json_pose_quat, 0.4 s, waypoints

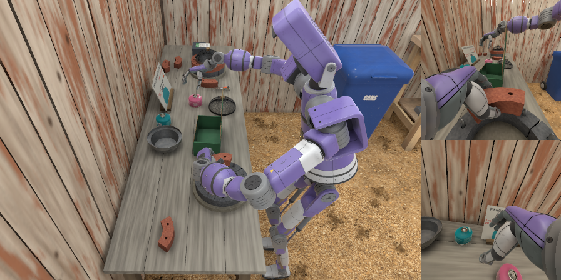R 541 -545 214, 31 29 -91, 93 -30 22, 69, tips 14 5 125, 21 89 126, 3 89 126, -13 89 122. L 406 -25 128, -46 -42 -78, -41 88 -23, 40, tips 15 -16 125, 21 -71 125, 3 -69 125, -13 -67 121. Base. Camera 432 927 1109, 0 -74 -67, -100 0 1
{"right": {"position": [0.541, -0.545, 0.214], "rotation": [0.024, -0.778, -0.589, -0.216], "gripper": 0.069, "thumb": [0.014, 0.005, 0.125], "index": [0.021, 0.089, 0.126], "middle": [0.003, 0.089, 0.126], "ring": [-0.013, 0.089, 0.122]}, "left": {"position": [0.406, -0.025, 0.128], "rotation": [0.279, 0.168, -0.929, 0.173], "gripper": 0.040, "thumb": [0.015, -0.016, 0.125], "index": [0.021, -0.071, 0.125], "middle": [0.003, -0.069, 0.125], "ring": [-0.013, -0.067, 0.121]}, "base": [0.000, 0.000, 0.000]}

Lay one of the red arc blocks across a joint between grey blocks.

{"right": {"thumb": [0.015, 0.005, 0.125]}, "left": {"position": [0.420, -0.051, 0.123], "rotation": [0.278, 0.171, -0.929, 0.174], "gripper": 0.025, "thumb": [0.018, -0.058, 0.110], "index": [0.020, -0.048, 0.118], "middle": [0.004, -0.058, 0.121], "ring": [-0.012, -0.062, 0.120]}}
